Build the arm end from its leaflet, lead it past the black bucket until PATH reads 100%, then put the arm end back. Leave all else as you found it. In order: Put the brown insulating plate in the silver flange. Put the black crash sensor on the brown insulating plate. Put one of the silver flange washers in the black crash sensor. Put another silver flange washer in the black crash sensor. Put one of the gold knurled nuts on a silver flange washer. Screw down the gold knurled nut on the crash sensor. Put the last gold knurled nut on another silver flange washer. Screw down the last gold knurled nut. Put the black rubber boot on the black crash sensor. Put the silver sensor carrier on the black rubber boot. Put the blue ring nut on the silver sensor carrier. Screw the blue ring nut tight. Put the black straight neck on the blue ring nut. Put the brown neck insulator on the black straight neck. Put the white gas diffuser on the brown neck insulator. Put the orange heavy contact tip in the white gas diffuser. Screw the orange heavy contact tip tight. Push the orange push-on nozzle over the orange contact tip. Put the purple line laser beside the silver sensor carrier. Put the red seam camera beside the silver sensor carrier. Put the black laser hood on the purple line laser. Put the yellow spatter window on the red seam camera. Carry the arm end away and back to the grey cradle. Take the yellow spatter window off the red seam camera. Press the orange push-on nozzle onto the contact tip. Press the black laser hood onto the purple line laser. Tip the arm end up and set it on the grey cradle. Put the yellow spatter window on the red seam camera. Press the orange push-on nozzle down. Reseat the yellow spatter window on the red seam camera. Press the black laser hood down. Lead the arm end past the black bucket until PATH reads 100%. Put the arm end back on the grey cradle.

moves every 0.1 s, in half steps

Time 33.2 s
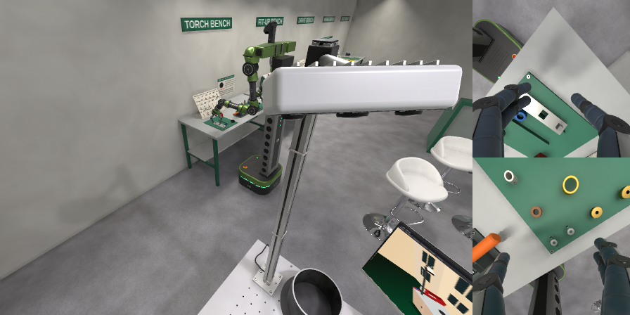C536 R574741899500600500593500535126t500425646i512574647m488574647e601687820 L447741747501600501400501501061t500540646i512461647m488461647e545688715

L451510420
L471506451499496502500
hold
hold
hold
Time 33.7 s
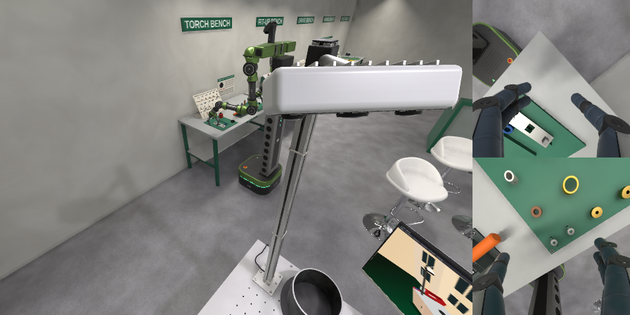C536 R574741899500600500593500536126t500425646i512574647m488574647e601687820 L441742737500600500400500498061t500540646i512461647m488461647e542688718

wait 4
L501500498
hold
hold
R501496498 L501496498
R501484498e500486500 L501486498e500486500
R501468498e500468500 L501468498e500470500
R501448498e500452500 L501450498e500452500
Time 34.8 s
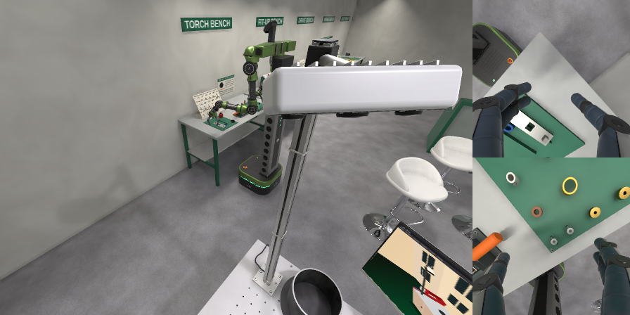C536 R574739900500600500593500535126t500425646i512574647m488574647e601686820 L441739737500600500400500498061t500540646i512461647m488461647e542687718

R501434498e499444502 L501434498e497444501
R501430498e499442502 L501430498e497442501
R501432498e499442502 L501432498e497442501
R501438498e499442502 L501438498e497442501
R501442498e500442500 L501442498e500442500
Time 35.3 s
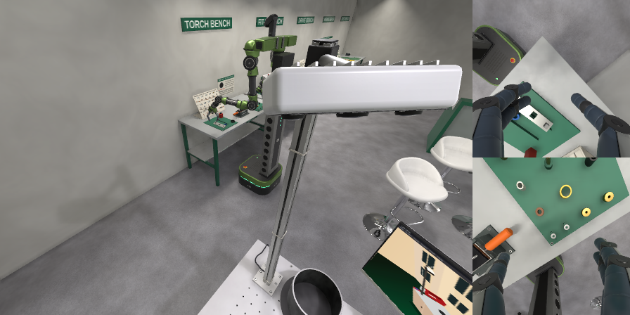C536 R574726899500600500594500535126t500425646i512574647m488574647e601675820 L441727737500600500400500498061t500540646i512461647m488461647e542676718

R501442498e500442500 L501442498e500442500
R501440498e500442500 L501442498e500442500
R501442498e500442500 L501442498e498442499
R501444498e500442500 L501446498e498442499
R501456498e500442500 L501456498e500442500
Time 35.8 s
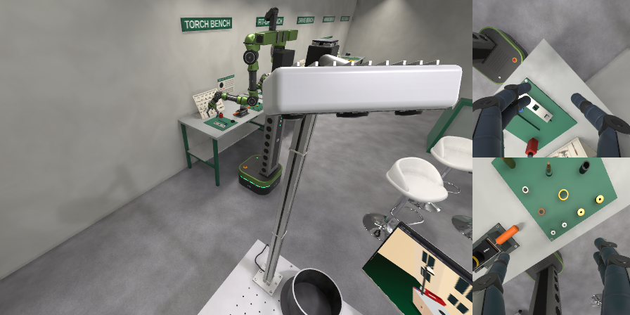C536 R574716900500600500593500535126t500425646i512574647m488574647e601664820 L441716737500600500400500498061t500540646i512461647m488461647e542665718

R501470498 L501470498
hold
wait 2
L501498498
hold
hold
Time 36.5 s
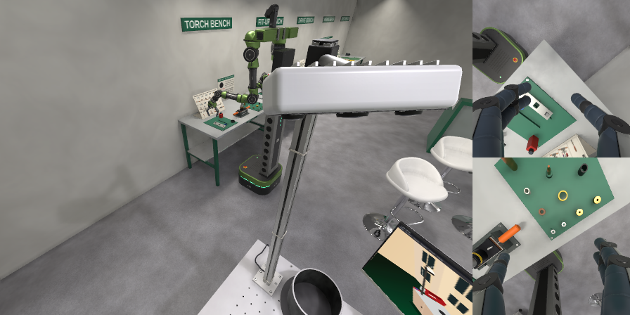C536 R574713900500600500593500536126t500425646i512574647m488574647e601659820 L441714737500600500400500498061t500540646i512461647m488461647e543660718

B500498500
B501491500
B503480500
B505468500
B507458500
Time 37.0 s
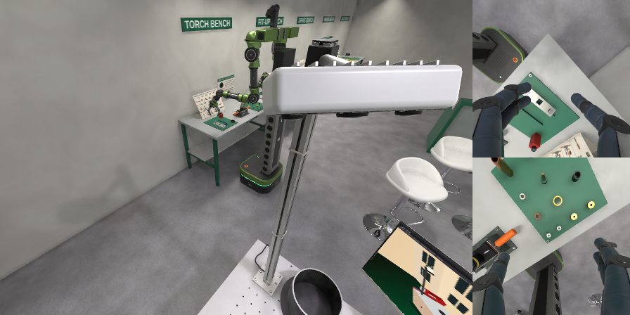C536 R578712906500600501593500536126t500425646i512574647m488574647e605659826 L445714744500600501400500498061t500540646i512461647m488461647e546660724

B508450500
B509443501
B510438501
B510436501
B510437500
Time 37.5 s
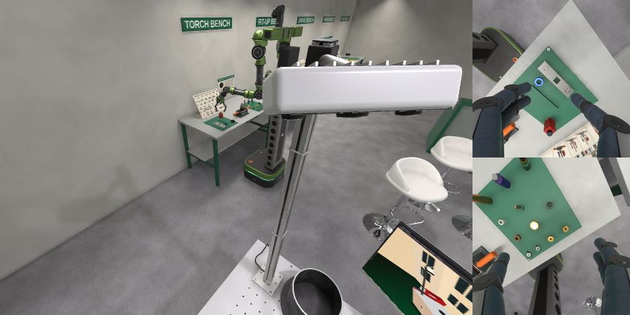C536 R594713934500600500593500536126t500425646i512574647m488574647e620659852 L461714771500600500400500498061t500540646i512461647m488461647e561660749

B510439500
B509443500
B508450500
B506458500
B505468500
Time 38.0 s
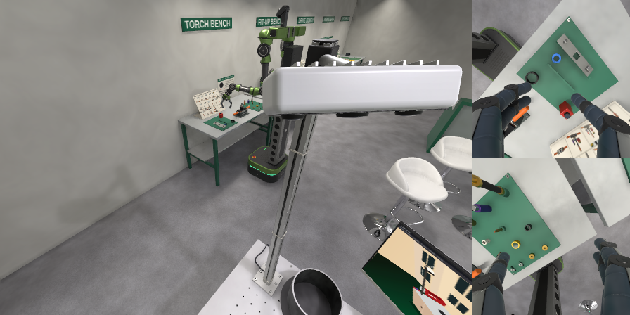C536 R607713957500600500593500536126t500425646i512574647m488574647e634659876 L475714795500600500400500498061t500540646i512461647m488461647e575660773

B503479500
B502490500
hold
hold
R499498497
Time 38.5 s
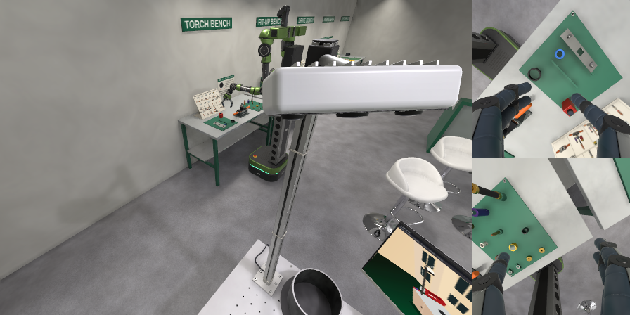C536 R609713960500600500593500536126t500425646i512574647m488574647e637659880 L476714797500600500400500498061t500540646i512461647m488461647e578660778

hold
hold
hold
R503508499e500508500 L503506499e500508500
R499518497e500520500 L499520497e500520500
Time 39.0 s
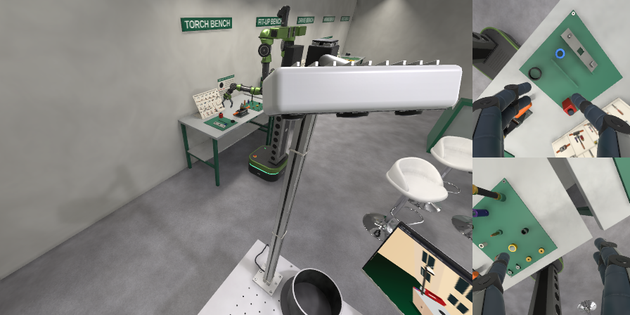C536 R609714960500600500593500536126t500425646i512574647m488574647e637659881 L476714798500600500400500498061t500540646i512461647m488461647e578660778

R501530496e500532500 L501532496e500532500
R499530497e500534500 L499532497e500534500
R501520498
hold
hold
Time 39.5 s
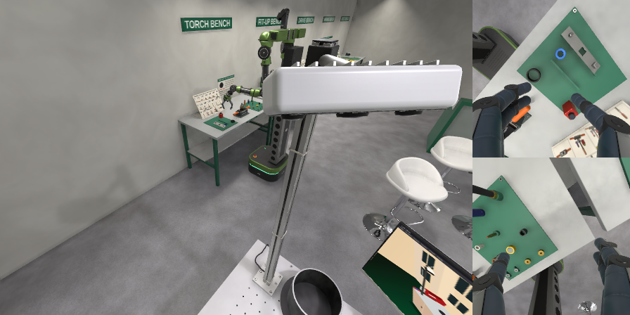C536 R609718960500600500593500536126t500425646i512574647m488574647e637664881 L476719798500600500400500498061t500540646i512461647m488461647e578665778

hold
hold
hold
hold
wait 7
R493506500508488498500t500501500i500499500m500499500
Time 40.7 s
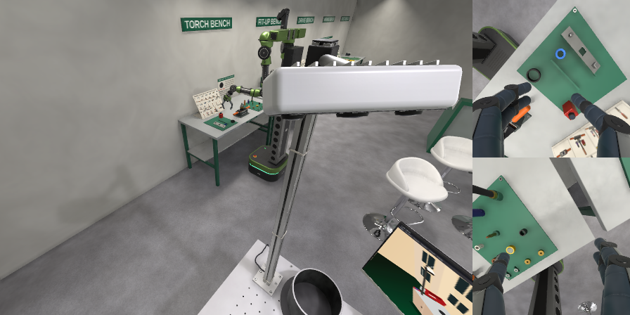C536 R609718960500600500593500536126t500425646i512574647m488574647e637664881 L476719797500600500400500498061t500540646i512461647m488461647e578665778

R482516502518476495500t500510500i500490500m500490500
R465528505530456492500t500512500i500488500m500488500
R452536506540442489500t500511500i500489500m500489500
R441538505545430488500t500510499i500490499m500490499
R436536502547422489500t500511500i500489500m500489500
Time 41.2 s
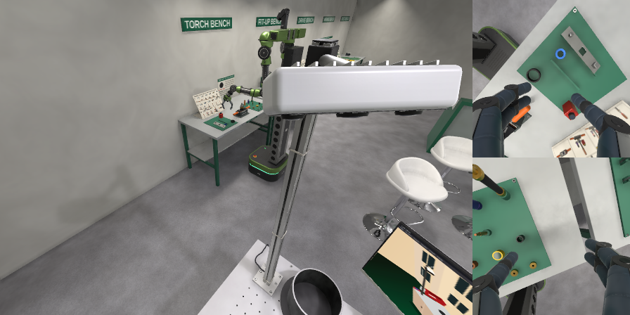C536 R601724962503598522577484562100t500441646i512558647m488558647e636665878 L476719798500600500400500498061t500540646i512461647m488461647e578665778

R433532498545418488500t500511500i500489500m500489500
R432528492544418489500t500512500i500488500m500488500
R431526487542416488500t500511497i500489496m500489496
R430524478540416489500t500511493i500489492m500489492
R429522473538414487500t500512486i500487485m500487485
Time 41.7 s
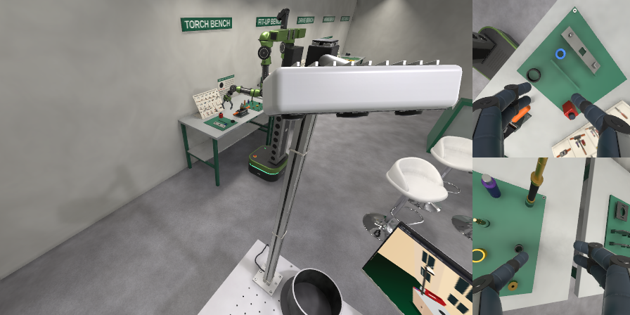C536 R588729961491588547533458585064t500458641i512540642m488539642e635665872 L476719797500600500400500498061t500540646i512461647m488461647e578665778

R428520467535414488500t500512486i500488487m500488487
R430518461535414488500t500511490i500489491m500489491
R432518458534414487500t500511496i500490497m500490497
R435518450532412486500t500510499i500488499m500489499
R438518442529412486500t500512500i500488500m500488500
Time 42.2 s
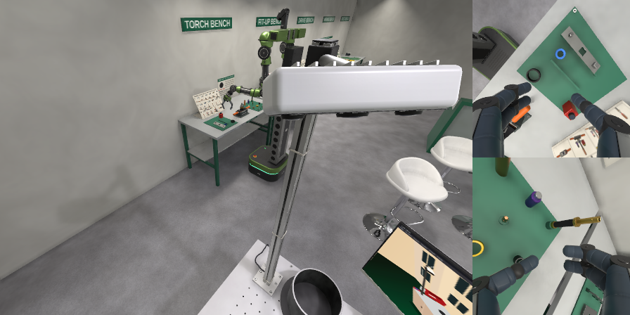C536 R574733954469578554481439577029t500476630i512522631m488522631e637665868 L476719797500600500400500498061t500540646i512461647m488461647e578665778

R441518437527412485500t500503498i500498499m500498499
R445518432526412484500t500510495i500494497m500493497
R450520429526410484500t500503500i500499500m500499500
R453522424524410483500t500508497i500493498m500493498
R460524421523410482500t500499503i500499502m500499502
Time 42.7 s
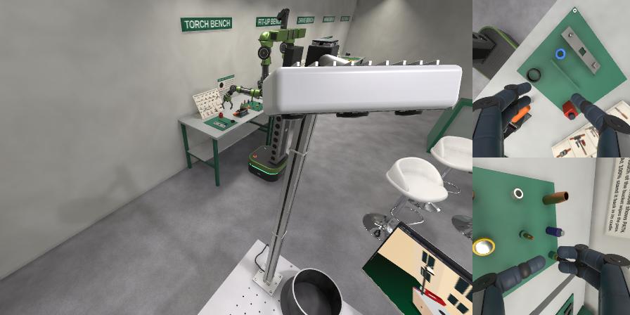C536 R563737941448574542438433541013t500485627i512515629m488515629e640665864 L476719797500600500400500498061t500540646i512461647m488461647e578665778

R467524418524412480500t500504498i500497499m500497499
R473526416522412479500t500510495i500493497m500492497
R479526415522412479500t500499502i500500501m500500501
R486526415522412476500t500496503
R495528416522412476500
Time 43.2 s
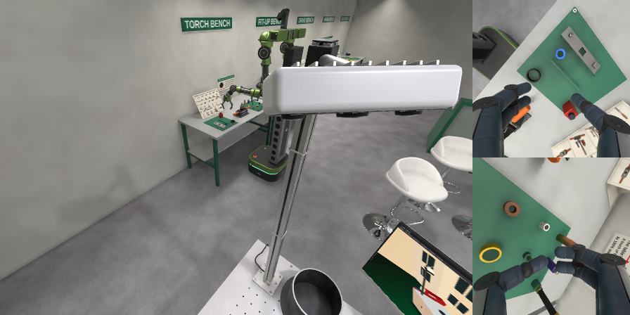C536 R558742925441578520420442489011t500486629i512514630m488513630e643665862 L476719797500600500400500498061t500540646i512461647m488461647e578665778

R501528418520412475500
R507528420520412475500
R514528424519412472500
R520528426521412470500
R525528432521414470500
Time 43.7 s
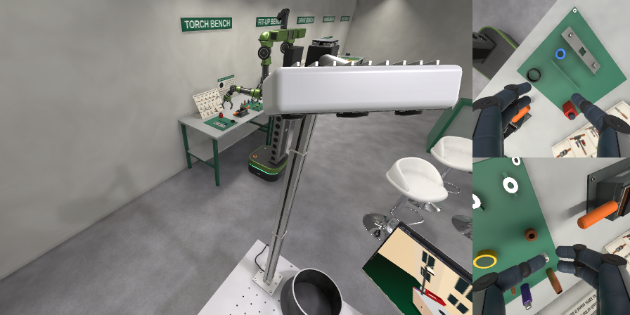C536 R559748909450587499432461438013t500484629i512515631m488515631e647665861 L476719797500600500400500498061t500540646i512461647m488461647e578665778

R530526436522414469500
R535526442522414469500
R539524447523414467500
R544522455523416467500
R543520462524416465500
